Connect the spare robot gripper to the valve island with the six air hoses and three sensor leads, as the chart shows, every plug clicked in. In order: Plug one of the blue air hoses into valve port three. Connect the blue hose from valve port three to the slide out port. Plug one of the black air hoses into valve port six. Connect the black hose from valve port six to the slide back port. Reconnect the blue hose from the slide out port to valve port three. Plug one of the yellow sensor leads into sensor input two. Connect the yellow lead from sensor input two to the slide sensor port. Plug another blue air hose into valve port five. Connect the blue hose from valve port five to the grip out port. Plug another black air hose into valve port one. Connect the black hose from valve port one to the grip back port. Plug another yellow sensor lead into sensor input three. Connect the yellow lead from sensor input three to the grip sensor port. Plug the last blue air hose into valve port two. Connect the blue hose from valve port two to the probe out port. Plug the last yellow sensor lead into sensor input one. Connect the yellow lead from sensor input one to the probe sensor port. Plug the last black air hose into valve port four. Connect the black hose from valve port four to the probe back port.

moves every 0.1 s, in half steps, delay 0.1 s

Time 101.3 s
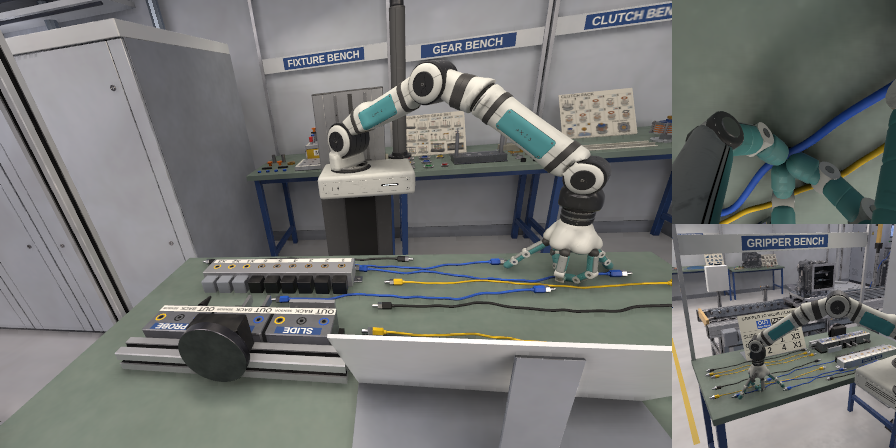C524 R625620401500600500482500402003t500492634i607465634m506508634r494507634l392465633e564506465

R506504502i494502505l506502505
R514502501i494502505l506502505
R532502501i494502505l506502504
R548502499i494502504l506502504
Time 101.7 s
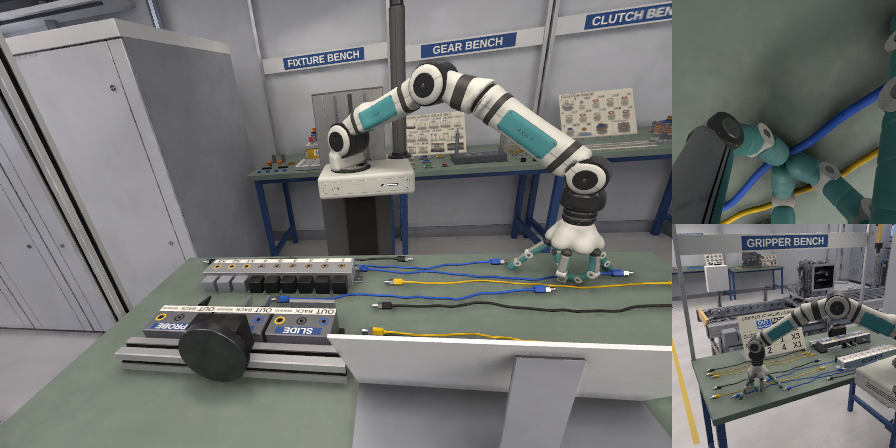C524 R627620400500600500482500402002t500492634i604466637m506508634r494507634l395466636e565508465

R564502498i496502503l506502504
R571504496l506502504
R570506497l506502504
R560508497499502502500l507502504
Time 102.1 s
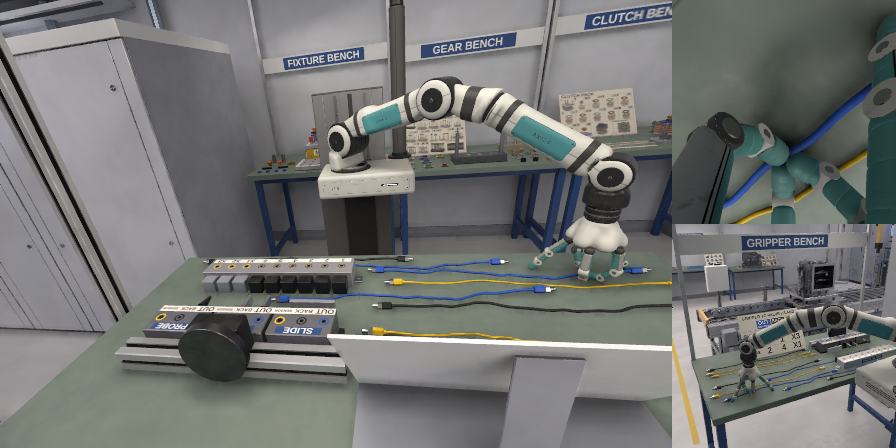C524 R641619399501600501482501402002t500492634i599467640m506508634r494507634l398467638e571522464

R543508500
R529506502
hold
R502508504l507502504
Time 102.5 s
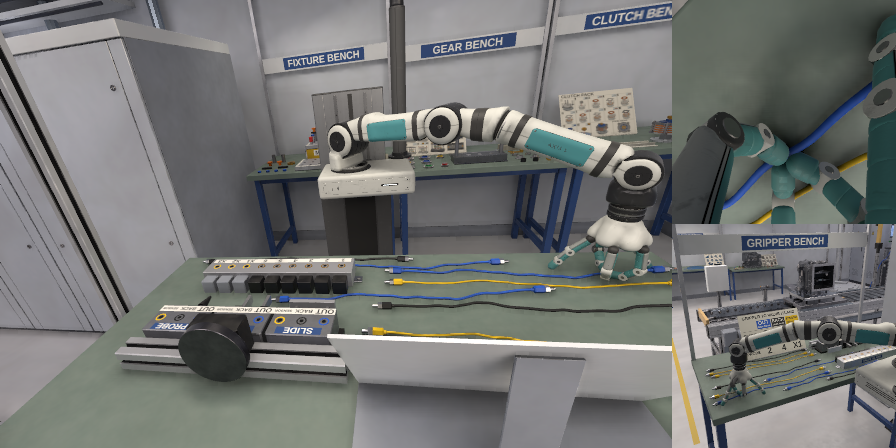C524 R650619398501600501481501402002t500492634i599467640m506508634r494507634l399468638e574535464

hold
hold
hold
R499498502500500500500
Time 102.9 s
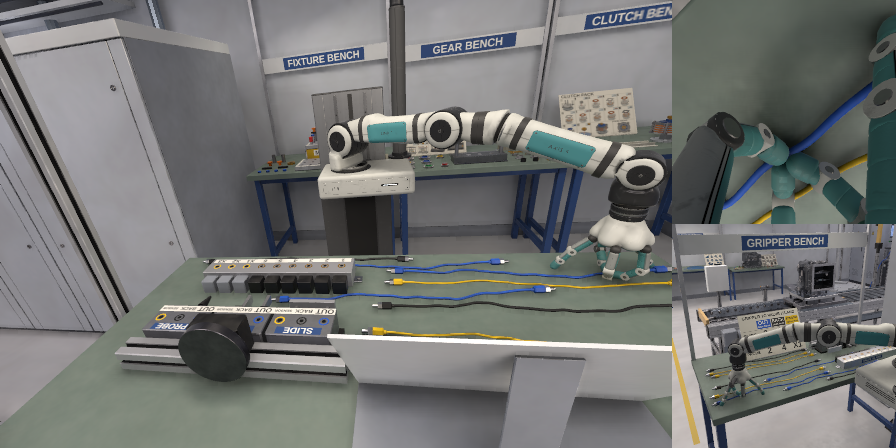C524 R650619398501600501481501402002t500492634i599467640m506508634r494507634l399468638e574535464

hold
Rl507502504
hold
hold
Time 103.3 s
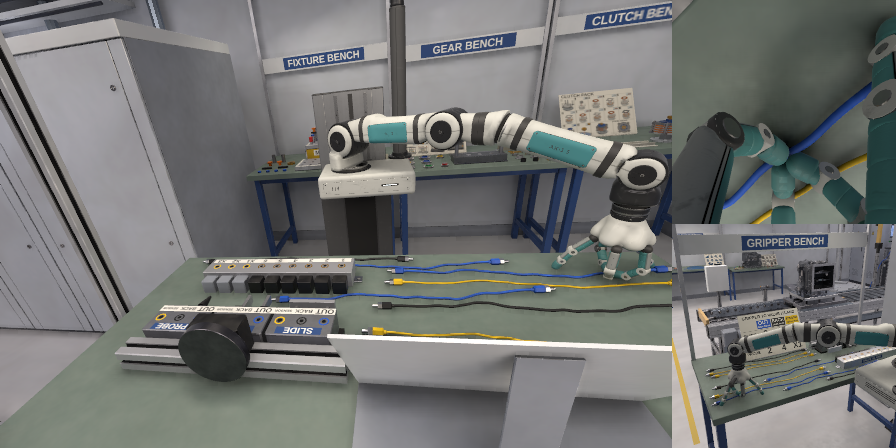C524 R650619398501600501482502402002t500492634i599468641m506508634r494507634l402469640e574535464

R498498503500500500500l506502504
hold
Rl507502504
hold
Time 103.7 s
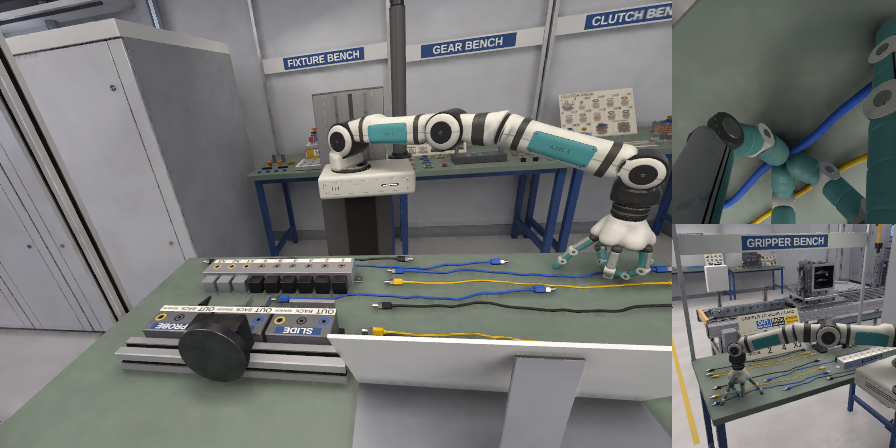C524 R650618399501600502482502402002t500492634i598468641m506508634r494507634l404469642e574536464

Ri498500501l505501503
Rt500505493i504498497m497496494r504496494l501500500
Rt500494497i513495490m503504497r497505497l493497496
Rt500485499i510496492m508511499r492511499l486495489
Rt500485500i512496490m509512501r492513500l487495490
Rm506509501r494509501l491497492
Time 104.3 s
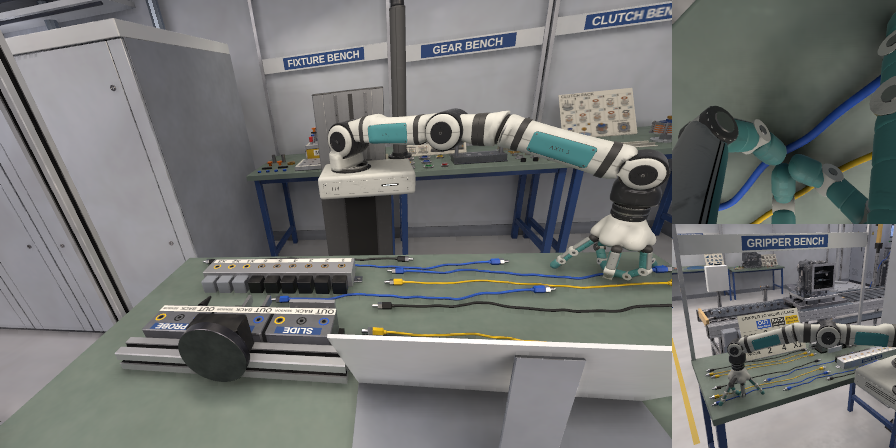C524 R650619399501600502482502402019t500482632i605465636m510514632r490514632l394466635e574536464

R496494502l493498493
Rr499501500l496499496
hold
R496496505497500500500
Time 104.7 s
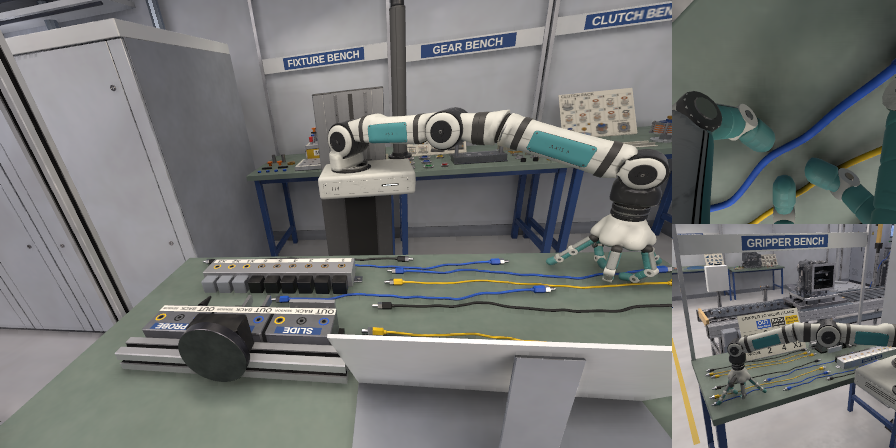C524 R650619398501600502482502402033t500475632i612463630m514520632r486520633l390464632e574535464

R494492505496500502500l498499498
R487474508
R477454510
R464442515l496499496
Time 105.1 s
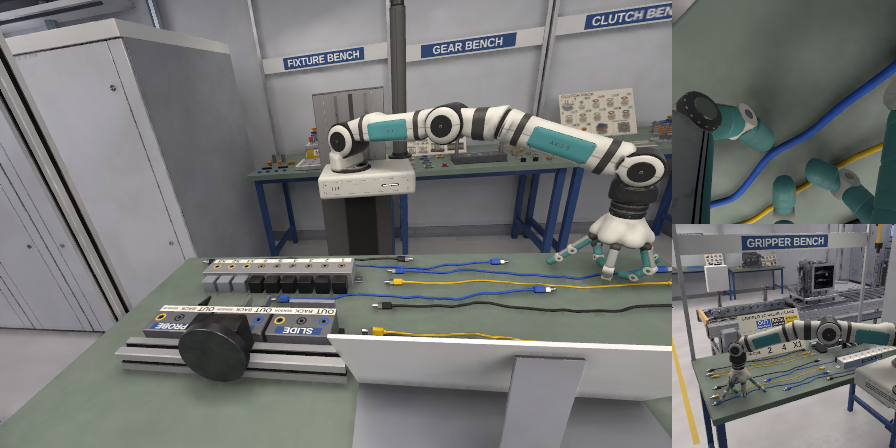C524 R648614399500600500482500402033t500475632i612463630m514520632r486520632l390464632e573525465

R448444523
R433454529
R419466534
R408478538l497499497
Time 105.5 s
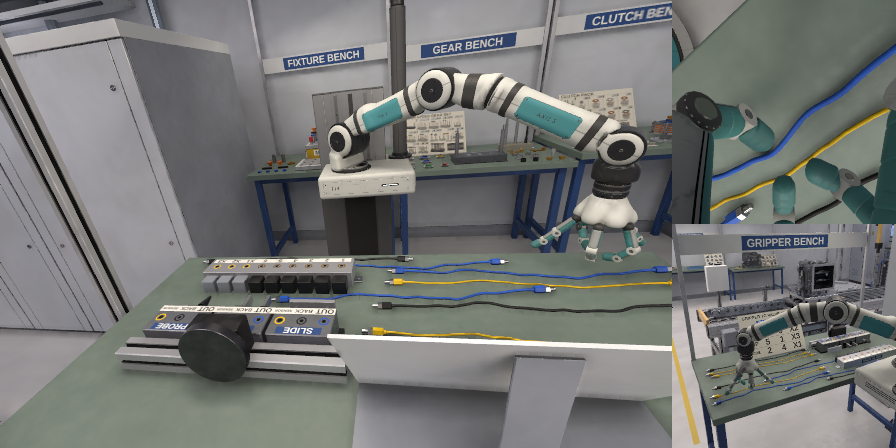C524 R637605404500600500482500402033t500475632i612463630m514520632r486520632l390464632e565501469

R397488543
R389494547502498501500l496499496
R387496547
R393498545
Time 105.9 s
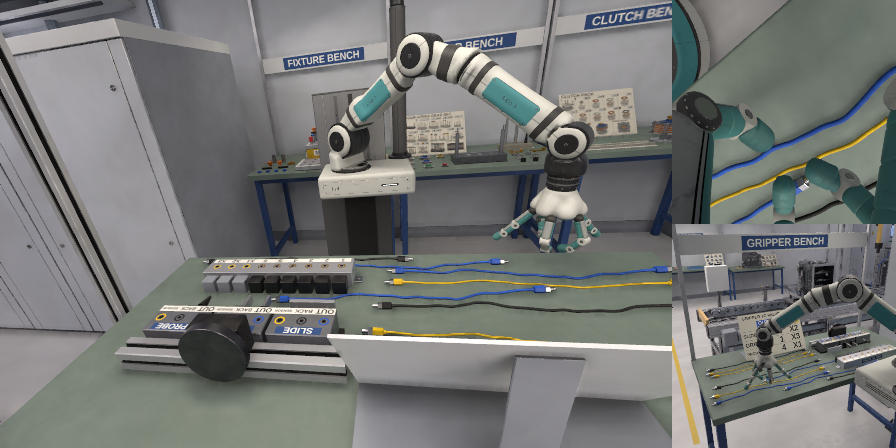C524 R615603413501600500483500402033t500475632i612463630m514520632r486520632l389464631e553483476

R405498539
R423498532
R448498523
R469498514
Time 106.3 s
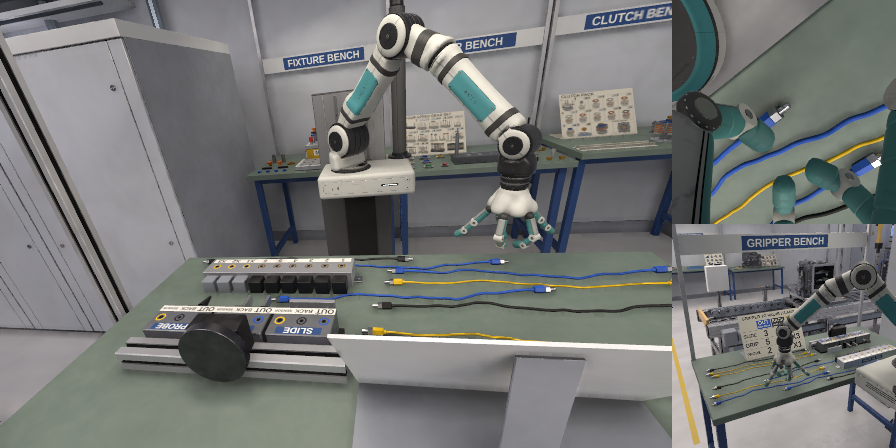C524 R596603420501600500483500402033t500475632i612463630m514520632r486520632l389464631e544475480

hold
hold
R499498502
hold
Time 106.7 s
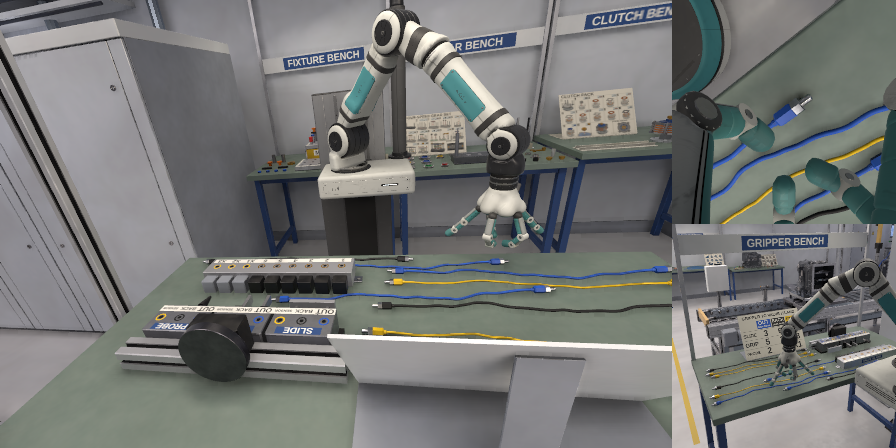C524 R594603421500600500483500402033t500475632i612463630m514520632r486520632l389464631e544474481

R500506503500498500500l498499498
R504526505500494500500t500502499i500501500m499498499r501498499l499499499
R506546505500492500500t500501500i501500499m500499500r501499500l498499498
R506558505498490499500t500501500i501500499m499499500r501499500
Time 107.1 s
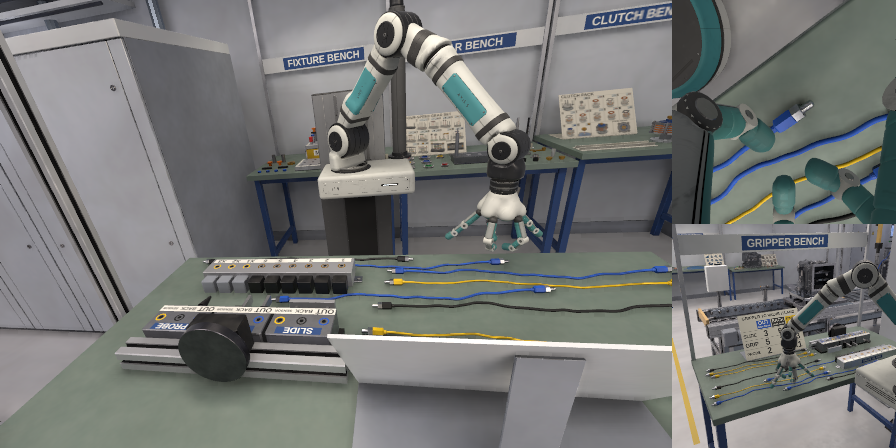C524 R595609422500600501486500401031t500476632i611464631m514519632r486519632l388464630e546477478

R505554504498492499500t500504498i499500500m498497498r502497498l501500501
R502540504t500500501i502499498m500500501r500499500l499500499
R499526502t500500501i504499496m500500501r500501501
R499516502i503499497
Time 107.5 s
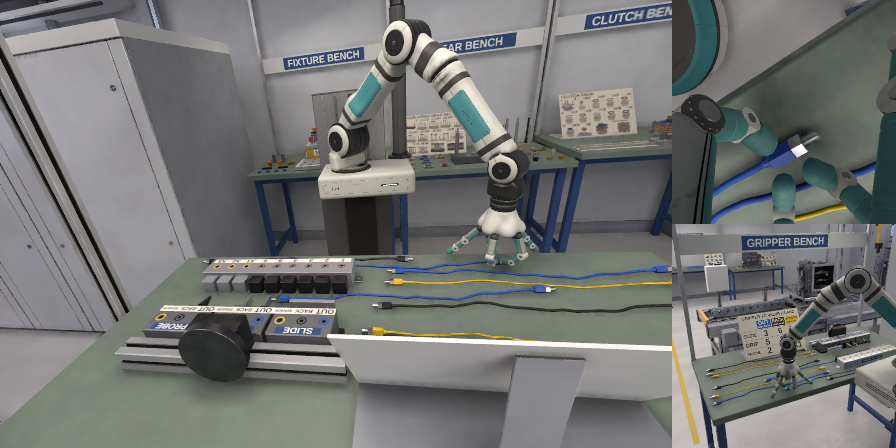C524 R596618422500600500490500401029t500477632i610464632m513518632r487518632l389464631e550481475

R498510503i504499497
Rl498499498
Ri502499497
Rt500501500m499499500r500498500
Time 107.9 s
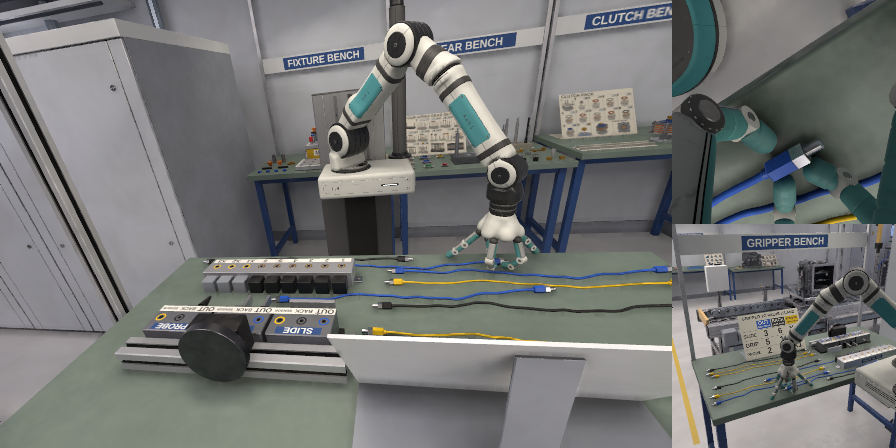C524 R596620422500600500490500401030t500477633i612464629m513518633r487519633l388464630e550482474

Rt500505500m497496500r503496500
Rr503496500
Rt500505500i501500500m497496500r503496500
Rt500505500m497496500r503496500
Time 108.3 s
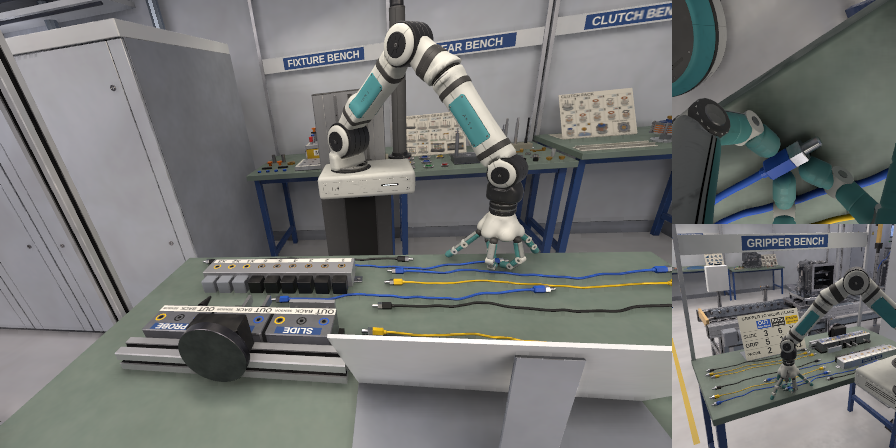C524 R596620422500600500490500401020t500482633i613463628m511515633r490515633l387463629e550482474

Rt500505500m497496500r503495500
Rt500501499i499500501m499499499r501499499
Rt500503496i497501503m498497496r502497496l502501502
Rt500507494i494502505m496494494r504494494l505502505
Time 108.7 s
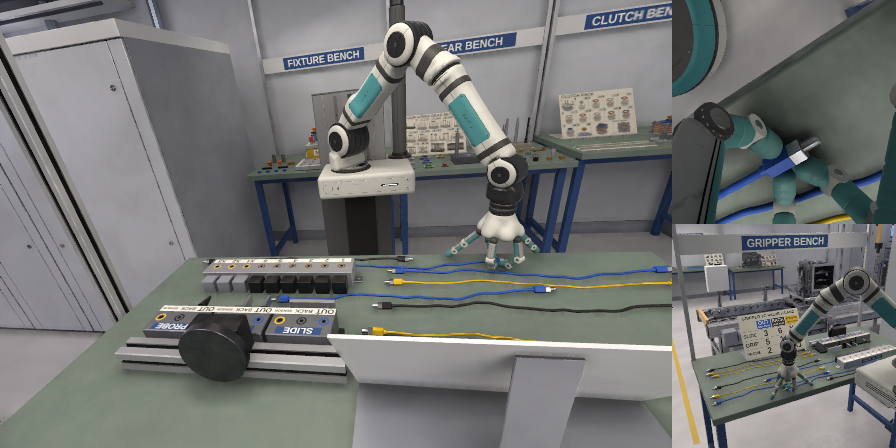C524 R596620422500600500490500401017t500484633i613463629m509513633r491513633l387463629e550482474

Rt500508494i494502505l507502506
Ri494502505l507502506
Ri494502505m499495498l506502505
Ri494502505l506502505
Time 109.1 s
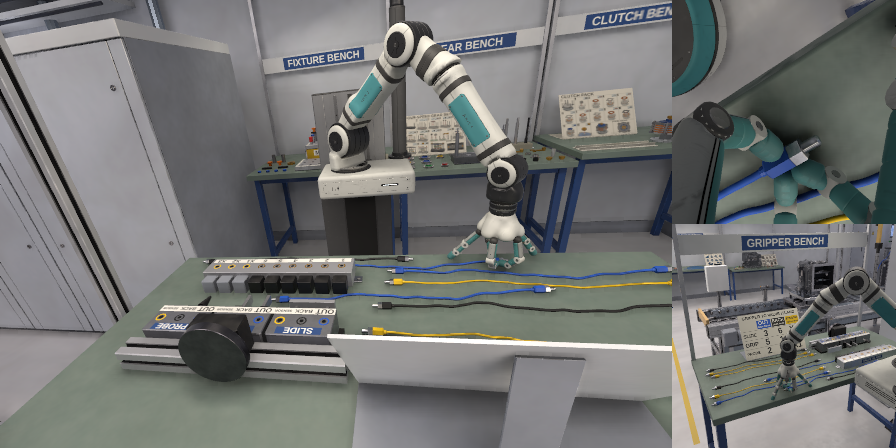C524 R596620422500600500490500401013t500485632i606466635m507512631r493512631l394465635e550482474

Ri494502505r501494497l506502505
hold
hold
R502496501
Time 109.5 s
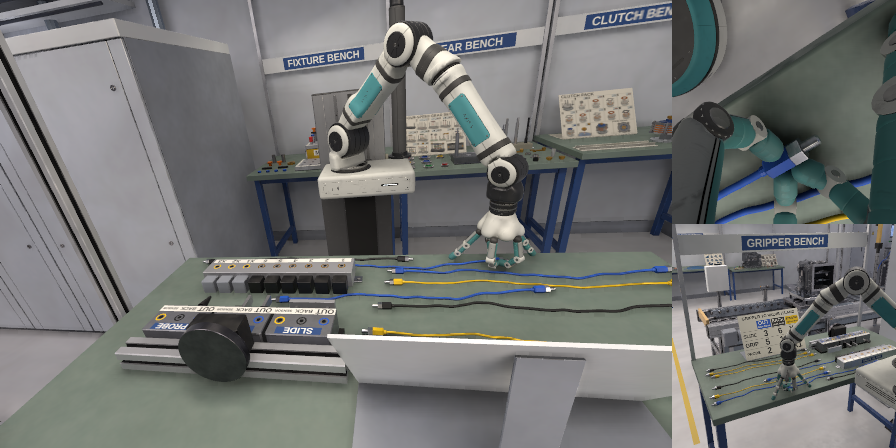C524 R596619422500600500490500401013t500485632i604466637m507512631r493512631l397466637e550482474

R506488499
R518478496
R532472491
R551474486498502499500
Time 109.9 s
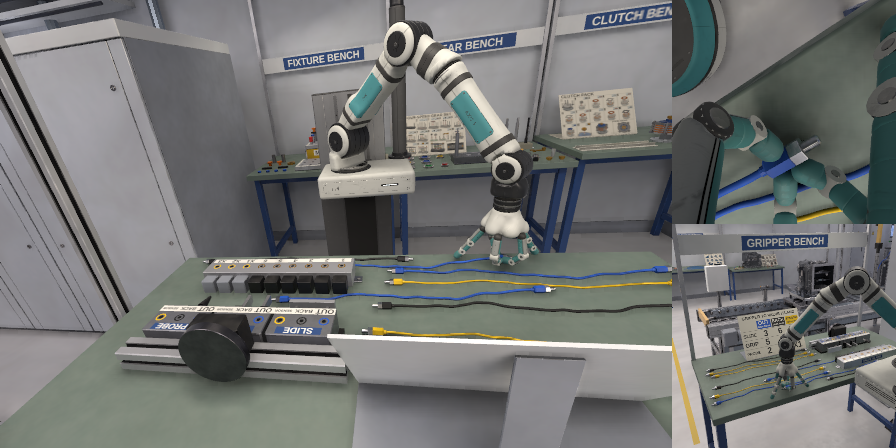C524 R601615420500600500489500401013t500485632i600467640m507512631r493512631l401468641e551482475

R569480482t500508495m500494498r500494497
R582488477498502499500
R589496472
R592498472498502496500
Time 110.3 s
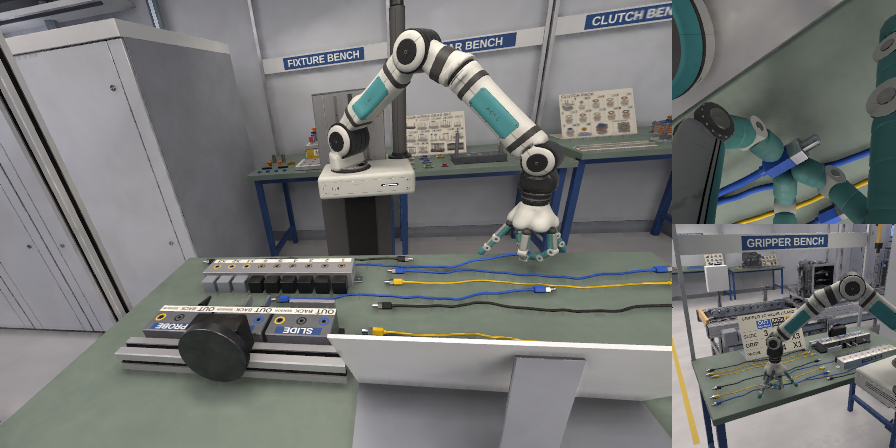C524 R617613415500600499488499401013t500485632i600467640m507512632r492512632l401468641e558489473

R592498472498504496500
R589498475
R591498476497502498500
R589498482497502498500t500508494m501493496r500493496
